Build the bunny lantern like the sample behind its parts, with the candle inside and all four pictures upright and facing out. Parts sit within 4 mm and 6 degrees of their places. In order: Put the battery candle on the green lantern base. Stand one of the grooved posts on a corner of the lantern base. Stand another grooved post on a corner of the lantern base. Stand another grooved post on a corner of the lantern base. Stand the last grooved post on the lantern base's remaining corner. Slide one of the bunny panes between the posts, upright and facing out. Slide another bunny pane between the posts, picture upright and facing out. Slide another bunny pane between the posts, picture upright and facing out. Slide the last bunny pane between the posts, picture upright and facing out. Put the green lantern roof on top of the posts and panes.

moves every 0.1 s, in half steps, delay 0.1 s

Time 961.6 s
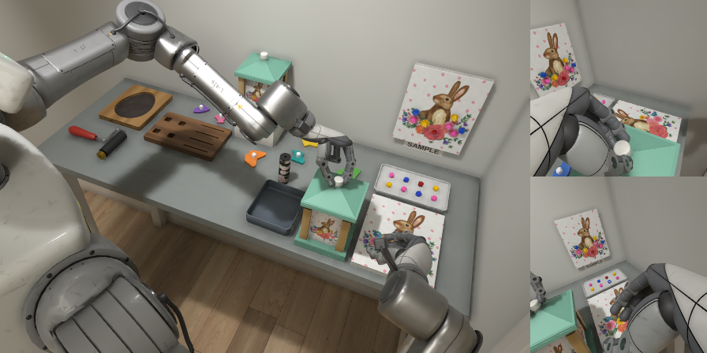C545 R564671372467567567590500544030t515527634i525574635m506574635r489574631e518685266 L548671419520588457408501460015t516466634i526435635m506435635r488453560e433604462

Lt500483495i499508497
Lt500483495
L494498502t500482494
L492498503t500482495
L493498500t500482495
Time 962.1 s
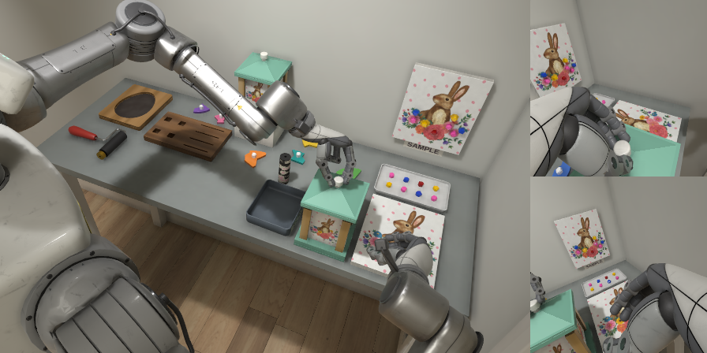C545 R564671372467567567590500544030t515527634i525574635m506574635r489574631e518685266 L548671419520588457408501460015t516466634i526436635m506435635r488453560e433604462

Lt500482495
Lt500482495
Lt500482495
L497498500t500482494
L496500498504500502500t500482494
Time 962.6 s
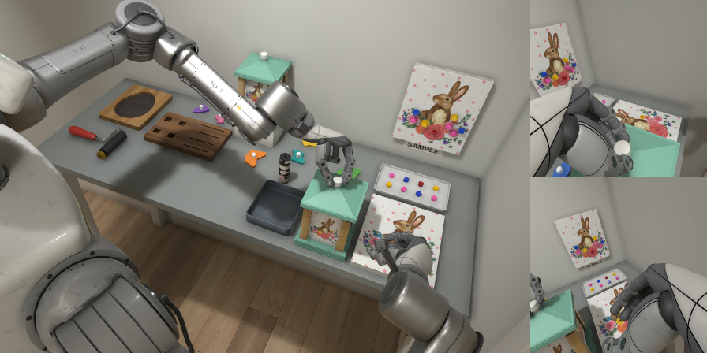C545 R564671372467567567590500544030t515527634i525574635m506574635r489574631e518685266 L547671419520588457408501460015t516466635i526435635m506435635r488453560e433604463

L496502498507498502500t500482494m500509496
L495504496507498502500t500483495
L495506496t499483495
L497508500t499483495
L497510500t499482494
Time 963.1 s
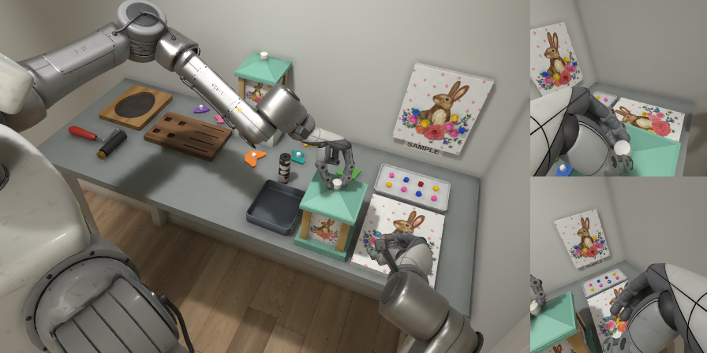C545 R564671372467567567590500544030t515527634i525574635m506574635r489574631e518685266 L547673419519590461409501459015t516466635i526435635m507435635r488453560e434604462

L497510500t499482494
L496510501t499482494
L496510501t499482494
L497508500t499482495
Lt499482495
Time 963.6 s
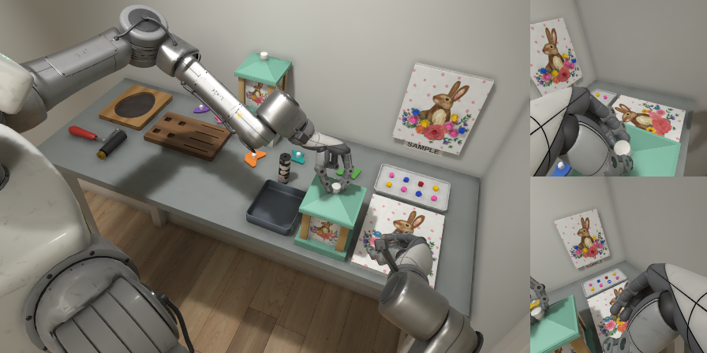C545 R564671372467567567590500544030t515527634i525574635m506574635r489574631e518685266 L547676419519590461409501459015t516466635i526435635m507435635r488453560e434607462

Lt499482494
Lt499482494
Lt499482494
Lt500491498i499504499m500505498
Lt500500501i500501500m500501500
Lt500501500i500499500m500499500
hold
Lt500500499i500499500m500499500
Lt500501500i500499500m500499500
Lt499504500i500495500m500495500
Lt499507500i500492500m500491500r500502505
Lt499504499i499493500m500494500r500501505
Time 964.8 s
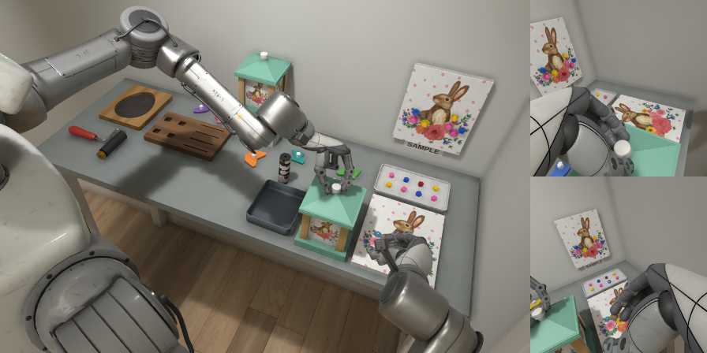C545 R564671372467567567590500544030t515527634i525574635m506574635r489574631e518685266 L547677419519590461409501459022t515470635i526432635m507431635r488453560e434608462

Lr501501506
Lr501501505
Lr500501505
L497490500t500503500i500497500m500497500r500501504
L497474500t499506500i500494500m500494500r500501502e505474496
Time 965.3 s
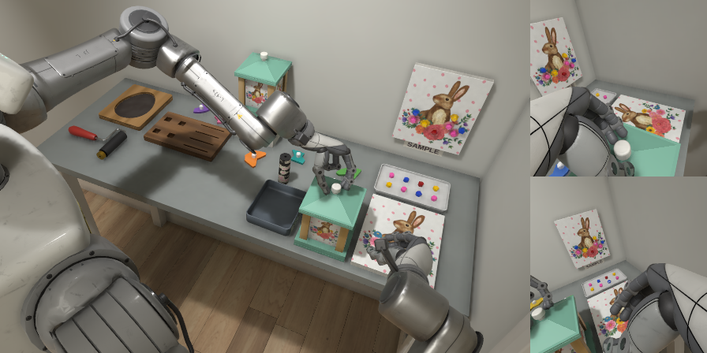C545 R564671372467567567590500544030t515527634i525574635m506574635r489574631e518685266 L547677419519590461409501459032t515474634i525425635m507425636r489456569e434608462

L486462508499496498500t500503500i500497500m500497500e488470507
L470456523492488496500t499504500i500496500m500496500e462486523
L455462536485480494500t499506500i500494500m500494500e440512537
Re501496504 L448470547480476490500t498509500i500491500m500491500e428528541
L443482547479474488500t498510500i500490500m500490500e424542539
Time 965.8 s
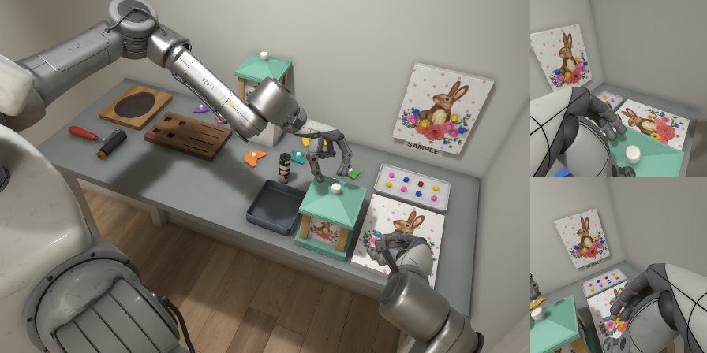C545 R565670372467567567590500544030t515527634i525574635m506574635r489574631e518685266 L543668423525587458412501452046t514480634i526418636m507418636r489457571e427605466

L442488546480474487500t499508500i500492500m500492500
L445484543483474488500t499505500
L445488543483476488500
L453488538484480489500
L465492526488486491500
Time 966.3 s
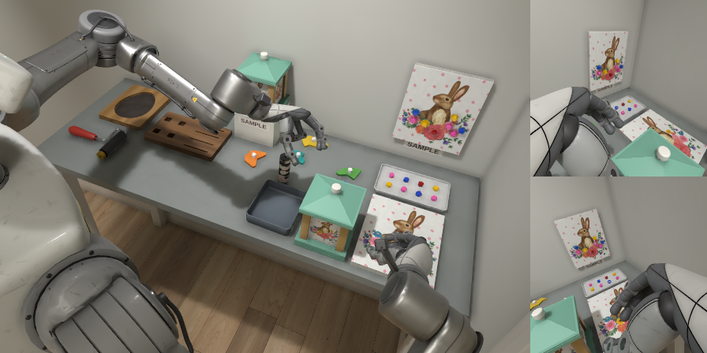C545 R564671372467567567590500544030t515527634i525574635m506574635r489574631e518686266 L529663436545575452427501432068t512491634i526407636m507407636r489457571e405617475

L480496513494490495500
L491498504e491502502
hold
hold
hold
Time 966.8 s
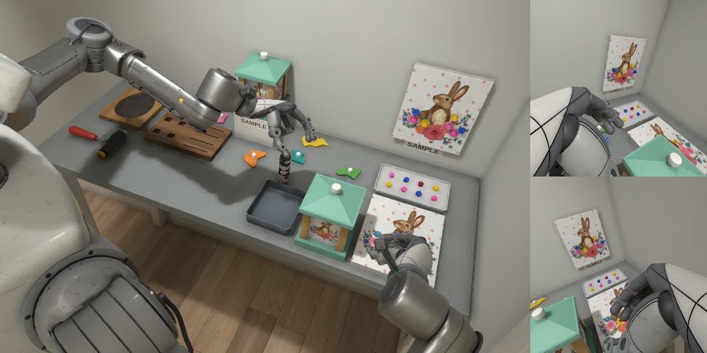C545 R564671372467567567590500544030t515527634i525574635m506574635r489574631e518685266 L525662439552571452433500426068t512492634i526407636m507407636r489457571e398621476

hold
hold
hold
hold
hold
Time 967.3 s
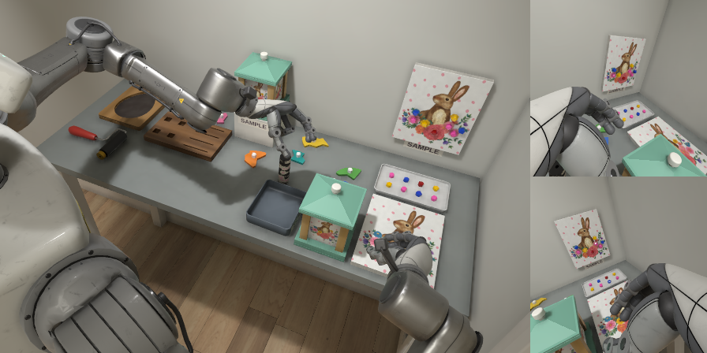C545 R564671372467567567590500544030t515527634i525574635m506574635r489574631e518685266 L525662439552571452432500426068t512492634i526407636m507407636r489457571e398621476

hold
hold
hold
hold
hold
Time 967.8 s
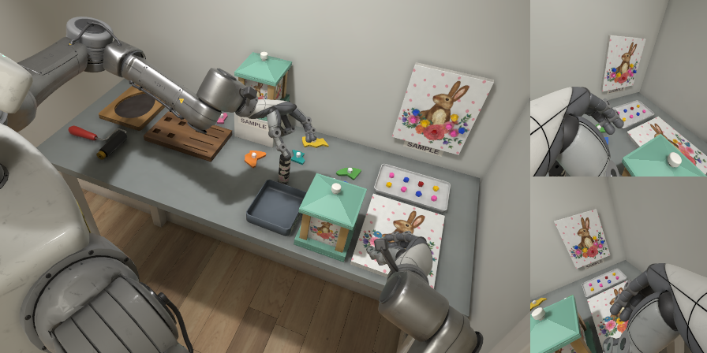C545 R564671372467567567590500544030t515527634i525574635m506574635r489574631e518685266 L525662439552571452432500426068t512492634i526407636m507407636r489457571e398621476

done
